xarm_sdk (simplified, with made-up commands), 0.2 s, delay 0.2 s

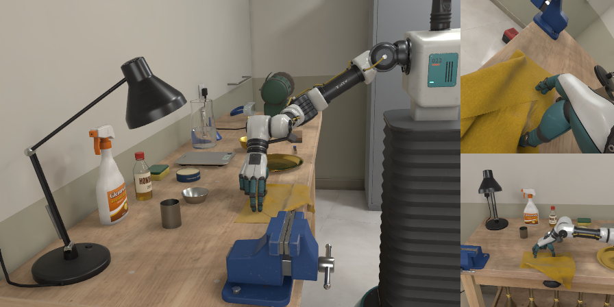R 468 -556 895, 1 0 -100, 100 0 1, 90, tips 14 -6 124, 23 99 126, 7 99 125, -10 40 66, -21 39 60. Camera 1642 -343 1362, -94 -24 -26, -23 97 -6
arm.set_servo_cartesian([468.5, -556.3, 894.6, 179.4, 0.3, 89.7])
arm.set_gripper_position(796)
arm.move_thumb(14.3, -5.7, 124.3)
arm.move_index(23.5, 98.9, 125.9)
arm.move_middle(6.5, 99.4, 125.1)
arm.move_ring(-9.7, 40.5, 66.2)
arm.move_little(-21.5, 39.4, 59.6)

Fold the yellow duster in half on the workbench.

arm.set_servo_cartesian([472.3, -484.6, 893.8, 179.2, -0.2, 90.2])
arm.set_gripper_position(793)
arm.move_thumb(16.0, -5.3, 124.3)
arm.move_middle(6.6, 99.5, 125.1)
arm.move_ring(-9.8, 40.4, 65.5)
arm.move_little(-21.3, 39.4, 59.7)
